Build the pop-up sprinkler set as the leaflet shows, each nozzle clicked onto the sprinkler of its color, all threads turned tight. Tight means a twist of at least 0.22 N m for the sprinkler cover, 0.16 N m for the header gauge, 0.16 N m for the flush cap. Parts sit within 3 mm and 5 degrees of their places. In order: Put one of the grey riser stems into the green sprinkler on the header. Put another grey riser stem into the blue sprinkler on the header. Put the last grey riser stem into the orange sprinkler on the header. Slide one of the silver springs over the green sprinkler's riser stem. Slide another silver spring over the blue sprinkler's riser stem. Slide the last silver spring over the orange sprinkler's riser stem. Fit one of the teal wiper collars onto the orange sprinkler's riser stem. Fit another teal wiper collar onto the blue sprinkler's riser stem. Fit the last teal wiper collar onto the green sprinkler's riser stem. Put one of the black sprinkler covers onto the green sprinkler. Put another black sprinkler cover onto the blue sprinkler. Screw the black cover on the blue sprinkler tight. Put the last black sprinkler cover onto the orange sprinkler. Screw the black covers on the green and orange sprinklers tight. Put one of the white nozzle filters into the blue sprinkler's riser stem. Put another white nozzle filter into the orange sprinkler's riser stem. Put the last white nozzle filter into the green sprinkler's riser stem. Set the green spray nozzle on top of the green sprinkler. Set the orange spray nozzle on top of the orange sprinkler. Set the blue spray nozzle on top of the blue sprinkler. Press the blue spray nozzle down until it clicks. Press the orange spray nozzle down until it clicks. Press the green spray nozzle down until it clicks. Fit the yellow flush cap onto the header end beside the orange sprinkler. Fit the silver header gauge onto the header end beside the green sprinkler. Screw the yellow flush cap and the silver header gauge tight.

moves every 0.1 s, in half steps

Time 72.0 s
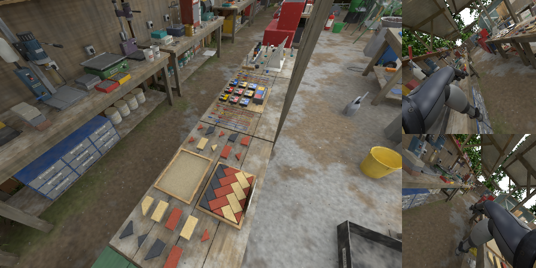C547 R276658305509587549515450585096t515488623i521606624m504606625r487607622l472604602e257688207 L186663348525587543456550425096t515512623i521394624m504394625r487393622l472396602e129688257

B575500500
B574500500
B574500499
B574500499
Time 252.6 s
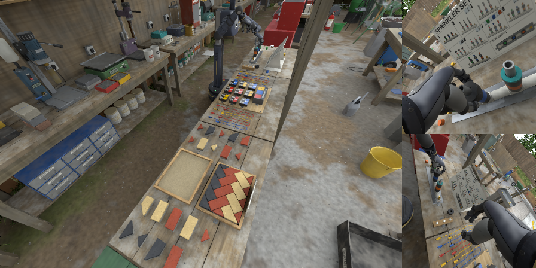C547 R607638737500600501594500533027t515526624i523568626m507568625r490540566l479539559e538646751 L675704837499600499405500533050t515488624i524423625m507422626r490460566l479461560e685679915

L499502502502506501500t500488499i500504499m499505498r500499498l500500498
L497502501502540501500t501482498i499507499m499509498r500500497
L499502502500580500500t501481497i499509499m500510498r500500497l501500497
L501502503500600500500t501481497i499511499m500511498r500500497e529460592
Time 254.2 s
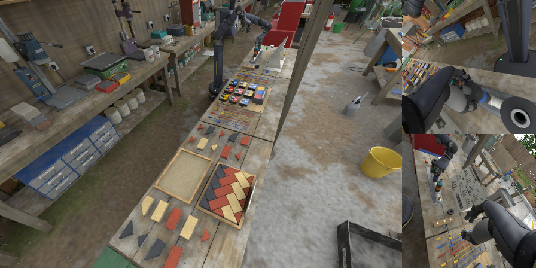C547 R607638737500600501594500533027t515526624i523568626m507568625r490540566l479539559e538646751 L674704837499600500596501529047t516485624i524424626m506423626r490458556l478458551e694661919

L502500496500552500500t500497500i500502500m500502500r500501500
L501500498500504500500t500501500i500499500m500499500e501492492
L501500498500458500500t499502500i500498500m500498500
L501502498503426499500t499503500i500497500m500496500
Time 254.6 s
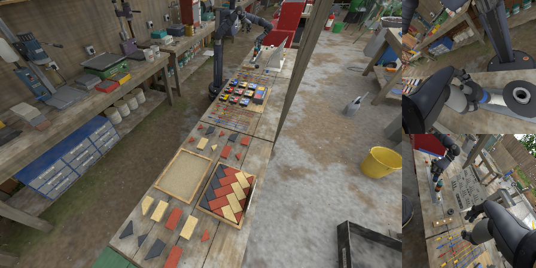C547 R607638737500600501594500533027t515526624i523568626m507568625r490540566l479539559e538646751 L675704837500600500598500521051t517487625i525422626m506421626r490459556l478458551e694660916

L500502500502414501500t499505500i499494500m500495500r500500501l500500501
L499500502500412500500i499494500m500495500r500502503l501502503e503502576
L499498502500412500500t499502500i499496500r500501505l501502505
L500498500500412500500t499494500i500504500m500505500r500500509l501502508
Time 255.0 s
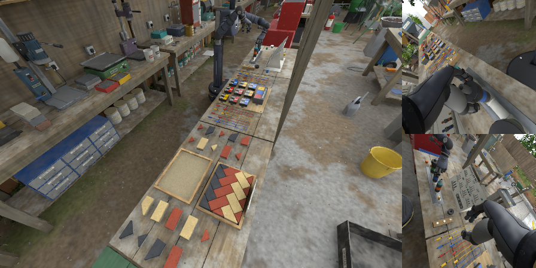C547 R607638737500600501594500533027t515526624i523568626m507568625r490540566l479539559e538646751 L675705837500600501564500577061t516491625i524415626m506416626r490460559l479460554e695661932

L500500500500412500500t499495500i500504500
L498500499499422502500t500495500i500504500
L498498499497456501500t500496500i500505500m500506500r500500501
L500500500500486500500t500501500m500501500
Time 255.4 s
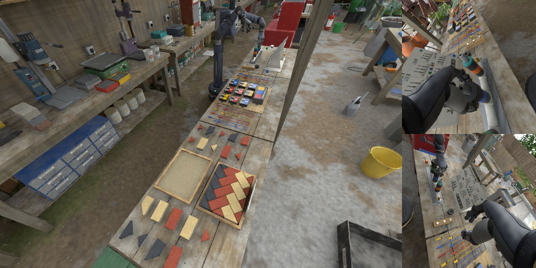C547 R607638737500600501594500533027t515526624i523568626m507568625r490540566l479539559e538646751 L674704837499600500517500599051t515487625i524421626m506421626r490460566l479461560e694661939

Li500505500
Lt501495499i500503499m500504498r500500499l500500499
L502500501500500500500t501487499i499506499m500508498r500500497l500500498
Lt501480497i499509498m500510497l501500497
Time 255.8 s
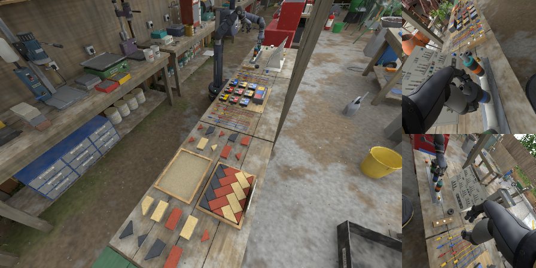C547 R607638737500600501594500533027t515526624i523568626m507568625r490540566l479539559e538646751 L675705837499600500516500599049t515487624i524423625m506422625r490460565l479461559e694661939

L499500502500524500500i499510498r500500497
L499500502500558500500t501481497i499511499m500511498r500500497l501500497
L500500500500572500500i499511498r500500497
L500500500500572500500r500500497l500500498
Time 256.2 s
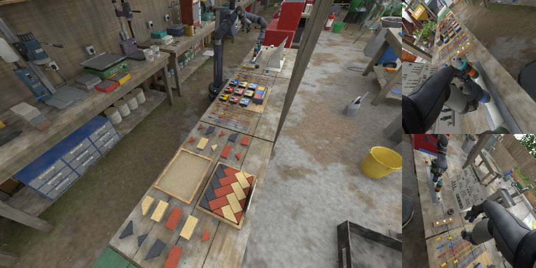C547 R607638737500600501594500533027t515526624i523568626m507568625r490540566l479539559e538646751 L675705837500600500548500588048t515485624i524423625m506423625r490460561l479461556e695660935

L500500500500570500500r500500497l500500498
L502500501500570500500
L501500503500570500500t496481497i499510499r500499497l500499498
L502500501500570500500
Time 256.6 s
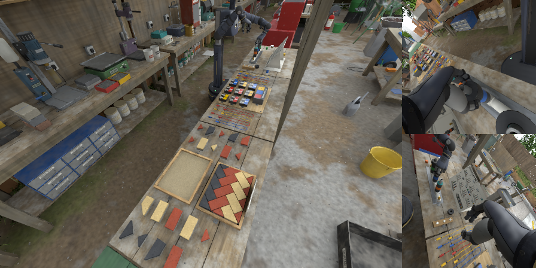C547 R607638737500600501594500533027t515526624i523568626m507568625r490540566l479539559e538646751 L674705837499600501586500552046t522485624i524424625m506424626r490460558l479461553e695661925

L503500499500570500500t490482497e497488437
L503500499498570499500t487483496r499499499l500499499
L503500499500552500500t484483496i500511498m501510497
hold
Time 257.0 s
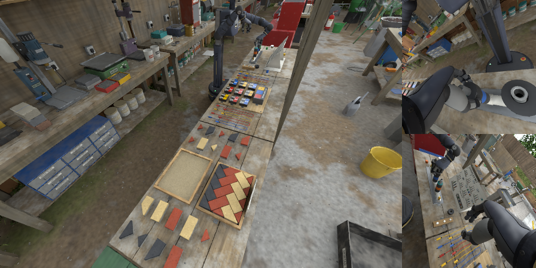C547 R607638737500600501594500533027t515526624i523568626m507568625r490540566l479539559e538646751 L674705838499600501600501509043t526482624i524425625m506423626r490459557l478459552e694659913

L503500493498506499500t482485497i500508499m501511497r500498499l500499499
hold
L502502496500500500500
hold
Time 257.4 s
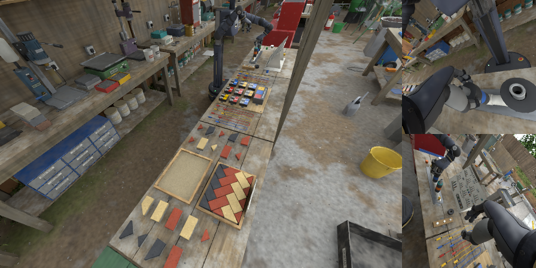C547 R607638737500600501594500533027t515526624i523568626m507568625r490540566l479539559e538646751 L674705839498600501600502507042t525482624i524426625m506423626r490457556l478458551e694659913

hold
Li500505499m501511497
hold
R507506499500502500500t500492500i500508500m500508500 Lt492492499i500503500m501506499
R518512504500504500500t500483500i500517500m500516500 L503500488499504497500t499500500i499500500m499500500
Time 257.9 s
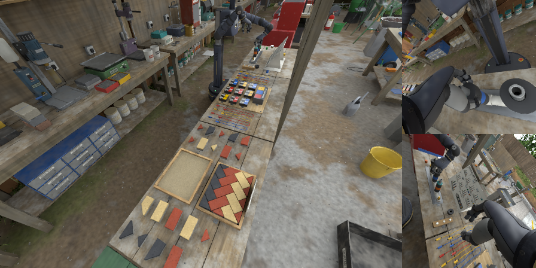C547 R608638738500600500595500532036t515522625i523572626m507572625r490540566l479539559e538646751 L674705839498600501600501507043t525482624i525426625m506423626r490457556l478458551e694659913

R530528507500506500500t500481500i500519500m500519500 L504500486t500502500i500498500m500499500
R539552511500508500500 Lt498503500i500498500m500497500
R545572512500510500500 L501490492t497503500i500497500m500497500
R550582516500512500500 L502470496498500499500t496507500i499492500m500493500r500501502l500501501
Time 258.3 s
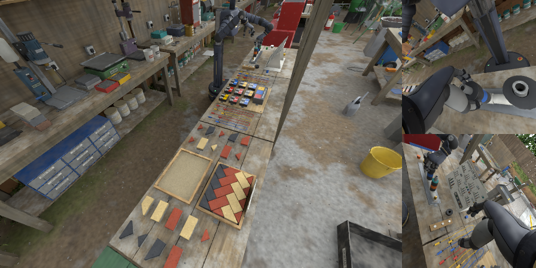C547 R617651740500600500597500525068t515506625i523588626m507588625r490540566l479539559e539653751 L675703837499600501600501506051t524486624i525421626m506419626r490457556l478458551e694659912

R551586519500512500500 L500446500t493507500i498492499m500495499r500503503l501503503
R548588520500512500500 L501428503t493504500r500501505l501502505
R548588520501512498500 L503420508500492500500t494500500i500499500r500501503
R549590518499512497500 L508418521500478500500r500500502l500500502e515460535
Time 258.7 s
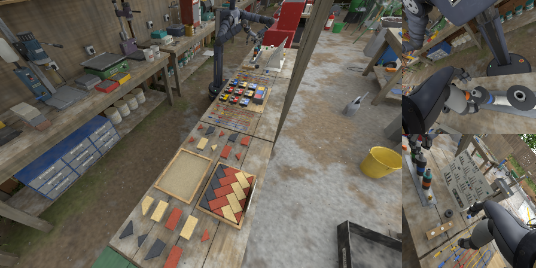C547 R628670744500600501599500516068t515505624i523588626m507589625r490540566l479539559e541663754 L675687838499600500599501510061t516491624i524415625m506415625r490459561l479461556e696653912

R549590518498512499500 L514426542500468500500m500501500r500499503l500500502e517462565
R548586520500512500500 L519438561502464501500t499500500r500499504
R548586520500512500500 L523448572502462501500
R549588518498514499500 L525456577500464500500r500500502l501500502
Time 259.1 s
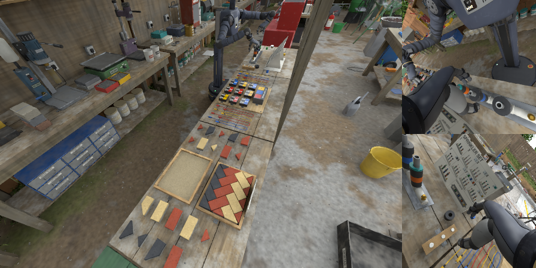C547 R639690748499600501600501507068t515505624i523588626m507589625r490540566l479539559e543672757 L679673852500600500593500537060t515491624i524416625m506416625r490458564l478461557e698646930

R549588518498514499500 L526462578500464500500r500501501
R547588517498512499500 L526466580502464501500
R547588517499512497500 L527468582502464501500r500501501l500500501e479478600
R547588517501512498500 L528470583500464500500r500501501
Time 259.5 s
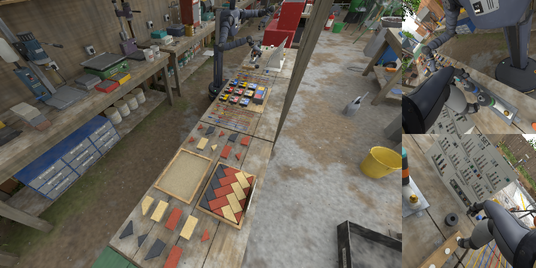C547 R649710752500600501600500497068t515505624i523588626m507589625r490540566l479539559e549681761 L685666870500600500579500561060t515491624i524416625m506416625r490459566l479461559e695643952

R544582515500512500500 L526472584500466500500
R539572515498510499500 L526474584502466501500
R534560513498508499500 L527474582502464501500
R526548510500508500500 L527472582500464500500
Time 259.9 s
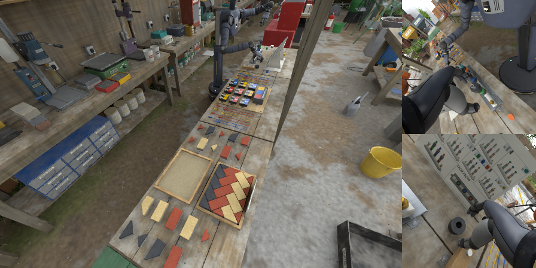C547 R658725755500600500599501490068t515505624i523588626m507589625r490540566l479539559e556691767 L691660888500600500560500580060t515491624i524416625m506416625r490460566l479461559e686640973

R517532506 L526470584500464500500
R505514502498502499500 L526472584502464501500
R500502500 L527472582502464501500
L527470582500466500500
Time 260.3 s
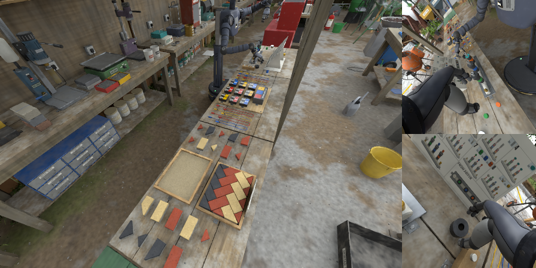C547 R659728756500600500599500488068t515505624i523588626m507589625r490540566l479539559e558693768 L697653907499600500535500594060t515491624i524416625m506416625r490460566l479461559e673637988

L527472582500466500500
L528472583502464501500
L528472583502464501500
L527472582501464498500
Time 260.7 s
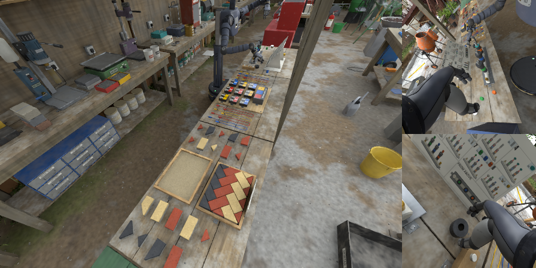C547 R659728756500600500599500488068t515505624i523588626m507589625r490540566l479539559e558693768 L703647926499600500508500600060t515491624i524416625m506416625r490460566l479461559e661634998

L527472582501464498500
L527470582502464501500
L526472580502466501500
L524476572500470500500
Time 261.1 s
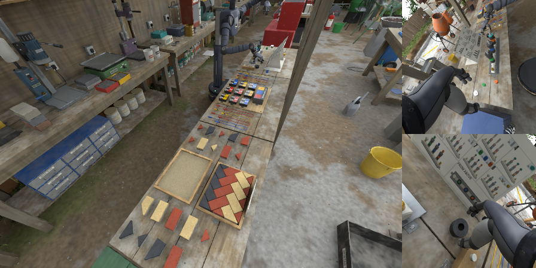C547 R659728756500600500599500488068t515505624i523588626m507589625r490540566l479539559e558693768 L709641944499600500482500598060t515491624i524416625m506416625r490460566l479461559e651632999

L520478562501474498500
L516482553503478499500e490504507
L510488535502484501500
L505494513500492500500
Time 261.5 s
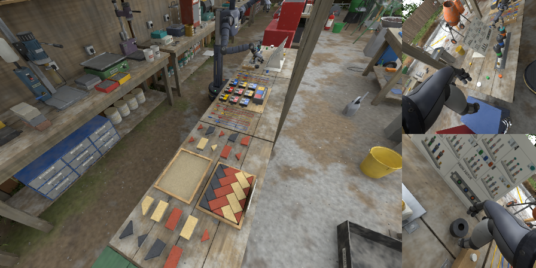C547 R659728756500600500599500488068t515505624i523588626m507589625r490540566l479539559e558693768 L712638953499600500467500595060t515491624i524416625m506416625r490460566l479461559e648633999

hold
hold
R500512500 L500500500
R501524503
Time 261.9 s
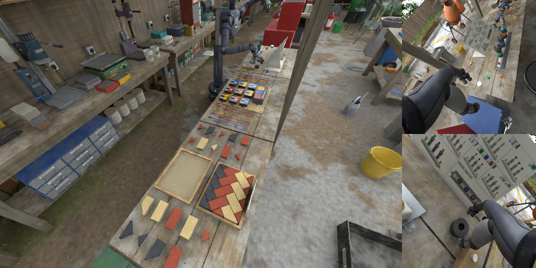C547 R659730756500600500599500488068t515505624i523588626m507589625r490540566l479539559e558693769 L712638954499600500467500594060t515491624i524416625m506416625r490460566l479461559e648632999

R501534503
R500536500
R500532500
R500524500t500505500i500497500m500496500
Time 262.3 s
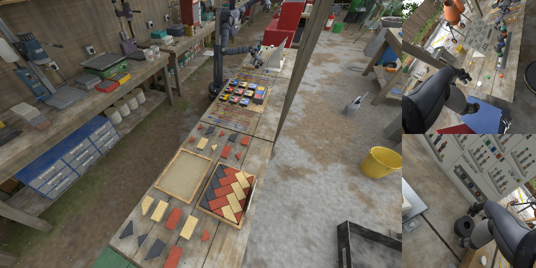C547 R659737756500600500599500488068t515506624i523588626m507589625r490540566l479539559e557695771 L712638953499600500467500594060t515491624i524416625m506416625r490460566l479461559e648632999

R500514500t500506500i500496500m500495500
R500506500m500495500
R500502500t500504500i500496500m500495500
Rt500504500i500496500m500495500
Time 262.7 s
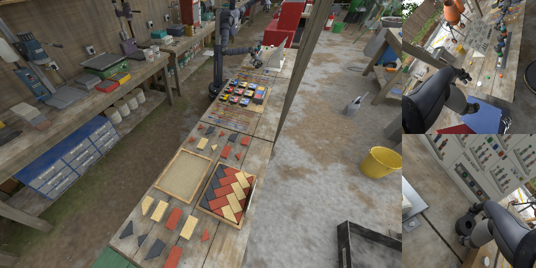C547 R659738756500600500599500488056t515512624i523583626m507582625r490540566l479539559e557696771 L712638954499600500467500594060t515491624i524416625m506416625r490460566l479461559e648632999

Rt500504500i500496500m500495500
Rt500504500i500495500m500495500
Rt500499500i500495500m499500500
Ri500495500
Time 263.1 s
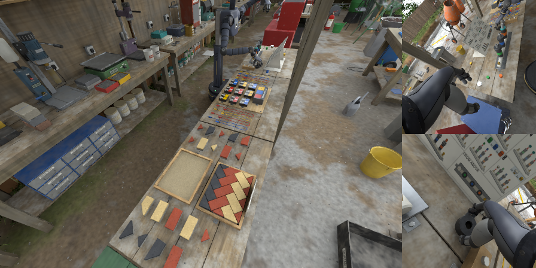C547 R659738756500600500599500488051t515512625i523578626m506579625r490540566l479539559e557696771 L712638953499600500467500594060t515491624i524416625m506416625r490460566l479461559e648632999

Rt500505500i500499500m500498500
Rt500513499i500497500m500494499r500501498l500500498
Rt501520497i500494499m500491498r500500497l501500497
Ri499492499r500500497
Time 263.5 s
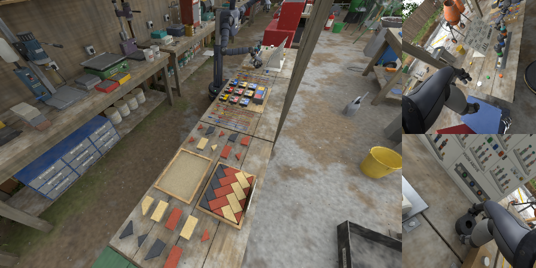C547 R659738756500600500599500488048t515516624i524579626m506578625r490540563l479539557e557696771 L712638953499600500467500594060t515491624i524416625m506416625r490460566l479461559e648632999

R500498500t501518497i499489498m500489498r500500497l501501497
R499482502500498500500r500500497
R500462504500494500500l500500498
R500444515500486500500t502518497m500491498r500501497l500500498
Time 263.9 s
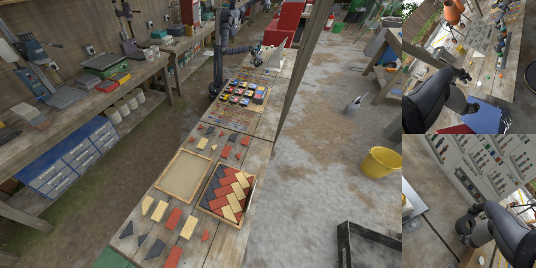C547 R660733757500600500600500492048t515515624i524578625m506577625r490540560l479540554e557694770 L712638953499600500467500594060t515491624i524416625m506416625r490460566l479461559e648632999

R501432531500478500500
R503424543500470500500i499491499r500501497l500501498
R504418554502466501500
R504418559502466501500
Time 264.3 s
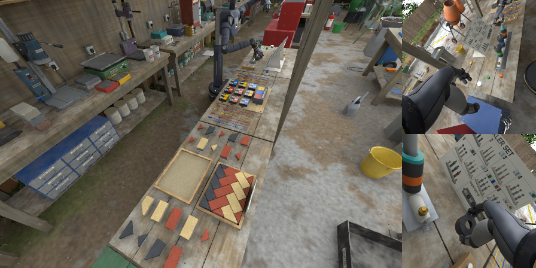C547 R660715768500600500599500515048t516515624i524578626m506577625r490541557l478541552e560689765 L712638953499600500467500594060t515491624i524416625m506416625r490460566l479461559e648632999

R505420562502466501500t501519497r500501499l500501499
R506422564500466500500
R505424568501466498500
R506426570503466499500r499501499e554492496
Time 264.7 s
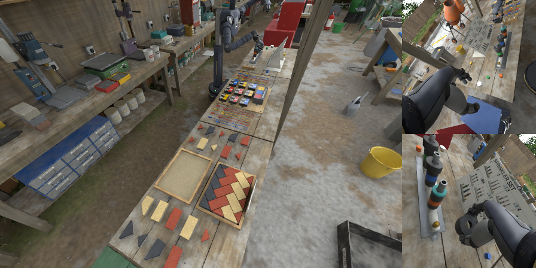C547 R661698782501600500592500540048t516515624i524578626m506577625r490542556l478541551e568685761 L712638953499600500467500594060t515491624i524416625m506416625r490460566l479461559e648632999

R505430572502468501500
R506436575502468501500
R506442575500468500500
R506454570500472500500
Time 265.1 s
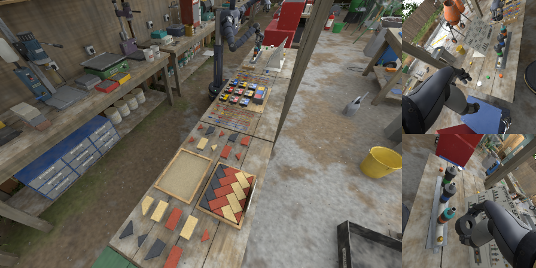C547 R662685799501600499579500561048t516515624i524578626m506577625r489543556l478542551e582683761 L712638953499600500467500594060t515491624i524416625m506416625r490460566l479461559e648632999

R505468562502476501500
R504492546502480501500
R502510529500486500500
R501512513
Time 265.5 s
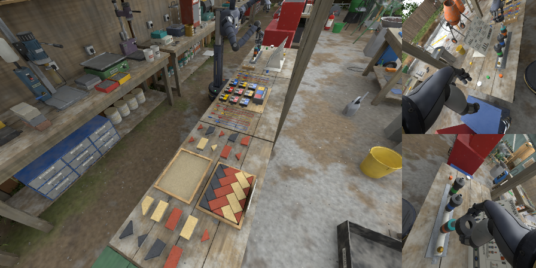C547 R663684808500600500571500571048t516515624i524578626m506577625r489543556l478542551e590682763 L712638954499600500467500594060t515491624i524416625m506416625r490460566l479461559e648632999

R499504502503498499500
hold
R501500498500500500500
R499502502
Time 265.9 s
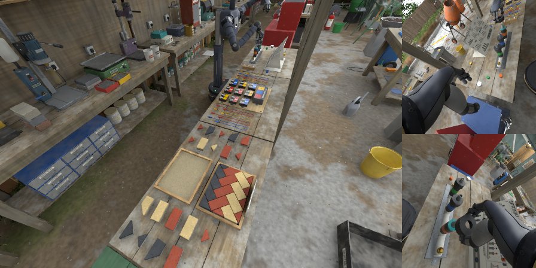C547 R663684808500600500570500571048t516515624i524578626m506577625r489543556l478542551e590683763 L712638953499600500467500594060t515491624i524416625m506416625r490460566l479461559e648632999

R500508511
R500514520499500502500
R500516520
R500516515
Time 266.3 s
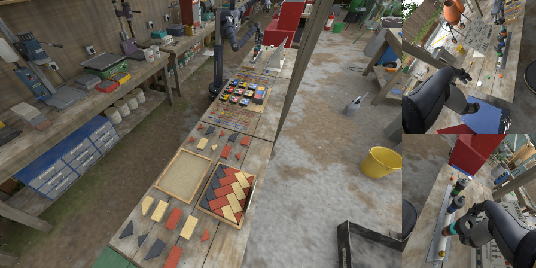C547 R663687811500600500570500571048t516515624i524578626m506577625r489543556l478542551e591684765 L712638954499600500467500594060t515491624i524416625m506416625r490460566l479461559e648632999

R499520508
R499524502
R501524498
R501522498
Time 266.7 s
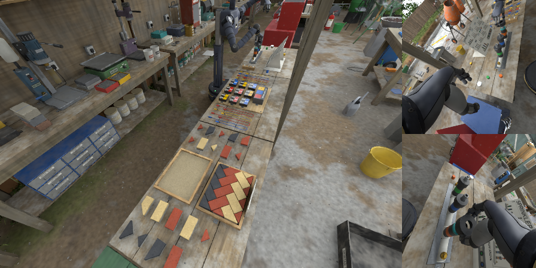C547 R663692812499600500570500571048t516515624i524578626m506577625r489543556l478542551e588686766 L712638953499600500467500594060t515491624i524416625m506416625r490460566l479461559e648632999

R500516500
R500510500
hold
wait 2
R498500499
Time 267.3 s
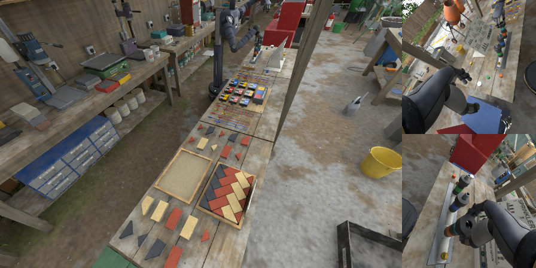C547 R663694812500600500570500571048t516515624i524578626m506577625r489543556l478542551e587687766 L712638953499600500467500594060t515491624i524416625m506416625r490460566l479461559e648632999

R497502501
R497504501
R498508499
R498510499
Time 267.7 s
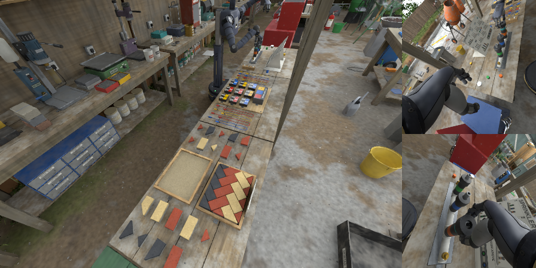C547 R662695812500600500570500571048t516515624i524578626m506577625r489543556l478542551e586688766 L712638954499600500467500594060t515491624i524416625m506416625r490460566l479461559e648632999

R500512500
R500512500
R500512500t502519497i498490499
R500510500
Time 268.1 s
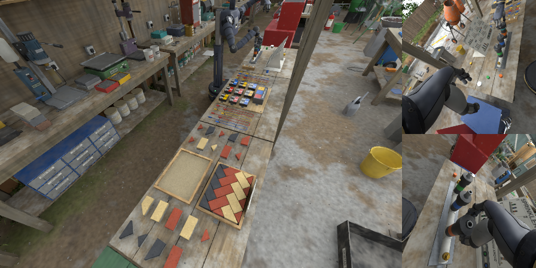C547 R663698812500600500570500571048t516515624i523578626m506577625r489543556l478542551e585689766 L712638954499600500467500594060t515491624i524416625m506416625r490460566l479461559e648632999

R501510498
R501512498
R500512500
R500512500
